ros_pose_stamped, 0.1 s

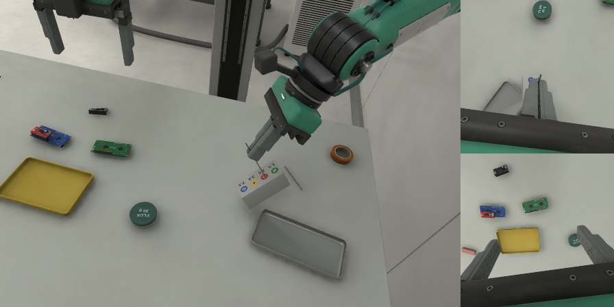R 668 -187 246, 0 0 -100, 0 100 0, 110. L 747 110 155, 25 -41 -88, -96 -23 -16, 1. Camera 1122 73 552, -67 -1 -74, -13 99 10
right_pose: {position: {x: 0.6678, y: -0.1868, z: 0.2464}, orientation: {x: 0.000, y: -1.000, z: 0.000, w: 0.001}}
right_gripper: {position: 0.1100}
left_pose: {position: {x: 0.7466, y: 0.1097, z: 0.1547}, orientation: {x: 0.750, y: -0.613, z: 0.235, w: 0.085}}
left_gripper: {position: 0.0007}

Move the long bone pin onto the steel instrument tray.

right_pose: {position: {x: 0.6673, y: -0.1869, z: 0.2460}, orientation: {x: 0.000, y: -1.000, z: 0.000, w: 0.001}}
left_pose: {position: {x: 0.7590, y: 0.1281, z: 0.1434}, orientation: {x: 0.736, y: -0.652, z: 0.181, w: 0.037}}
left_gripper: {position: 0.0000}
